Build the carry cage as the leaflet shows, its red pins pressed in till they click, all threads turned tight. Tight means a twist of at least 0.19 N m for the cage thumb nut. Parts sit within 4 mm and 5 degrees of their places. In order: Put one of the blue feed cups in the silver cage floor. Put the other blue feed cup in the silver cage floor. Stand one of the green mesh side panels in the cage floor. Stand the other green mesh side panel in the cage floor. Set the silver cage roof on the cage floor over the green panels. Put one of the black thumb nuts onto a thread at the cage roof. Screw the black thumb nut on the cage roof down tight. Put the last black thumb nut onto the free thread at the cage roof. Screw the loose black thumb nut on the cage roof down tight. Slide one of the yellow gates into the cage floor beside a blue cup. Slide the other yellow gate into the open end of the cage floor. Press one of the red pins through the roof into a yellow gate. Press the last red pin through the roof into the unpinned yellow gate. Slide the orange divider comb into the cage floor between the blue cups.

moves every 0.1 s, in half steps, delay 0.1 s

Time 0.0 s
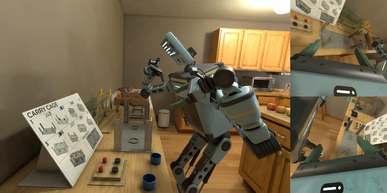C510 R525516544514552416415462463110e506555627 L534531420429551549529457585110e617567393

hold
R502494501e503490506 L500492500
R502478501499500502500e510472515 L502478501499500502500e500482500
R504460502e516450520 L504458502e501466503
R504448500499500502500e519438519 L504446502499500502500e502452501
R504442500501500503500e520434518 L503442499499500502500e504444497
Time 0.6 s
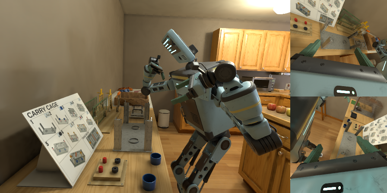C510 R525510544513552416416461463110e508549630 L535524421429550549530458586110e617563392

R502450501e522444514 L503450499e506450501
R502458501e526454514 L500458500e509454505
R500460500e531456515 L500460500e511452504
R497462501e534456516 L500462500e516450504
R494474499499500497500e541466518 L496476500501500498500e517458507
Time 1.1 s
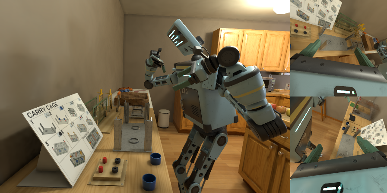C510 R526496544513552416416460463110e514534633 L536510420428549549530458586110e619548393

R492494498500500496500e535484515 L494498499502500496500e515474506
R492506498 L494508499500500496500
hold
hold
hold
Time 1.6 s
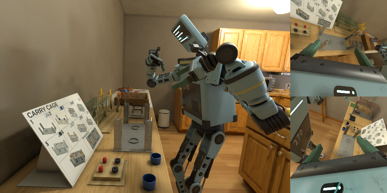C510 R524496543514552416415462462110e521530636 L534510420430551549529457585110e622542394

hold
B501498503
B505492511
B509485522
B514478532
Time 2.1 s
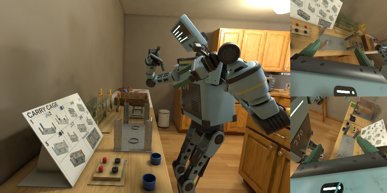C510 R523495543515552416416462461110e518529636 L536509420428551548527457586110e623542395

B517473539
B519469544
B521468547
L500500500 B521468547
B520469546
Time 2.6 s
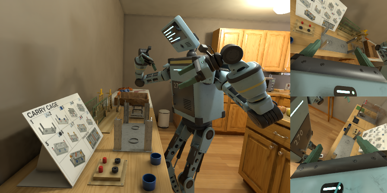C510 R508495543528552420424462448110e491529634 L540509424422551536513457589110e630542411

B518472541
B515477535
B511482526
B507489516
hold
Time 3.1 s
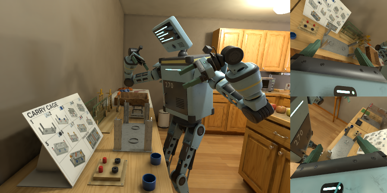C510 R496495541539552424431462439110e465529628 L542509427418551526501457590110e634542427

hold
hold
hold
hold
hold
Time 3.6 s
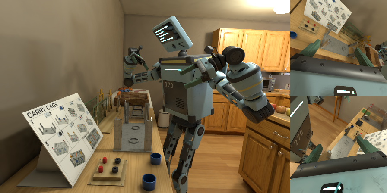C510 R496495541539552424431462438110e463529627 L543509426418551525501457590110e635542428

hold
hold
R495504502503504499460 L495518497497498496462
R487510507506510497460 L487538495495498493500
R477518513513516493460 L478566490491496488500
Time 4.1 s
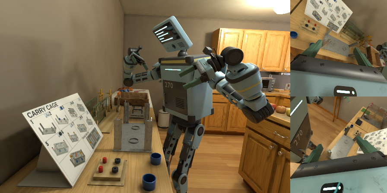C510 R495496541538553424430463439100e463529628 L542512426418553524500458591095e635542428

R469524515518522492460 L472590485485494485500
R464528517521526491461 L468606483483494481500
R463530518522528489500 L468608483484494480500
R463530518522528489500 L468608483484494480500
R462530520519530490500 L467610482484494480500
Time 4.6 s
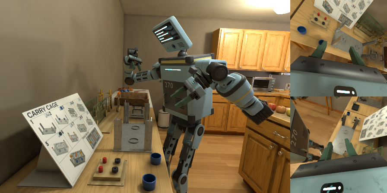C510 R486503545526563427415479452040e465526636 L534538422427567512490471595072e636544430

R460530519518530492500 L467610482484494480500
R462530520517530493500 L466608484484494480500e476508494
R460528519515532493500 L466608484484494480500e463520496
R462528520516532491500 L466606484484494480500e456530501
R462530520515532493500 L468602483485494481500
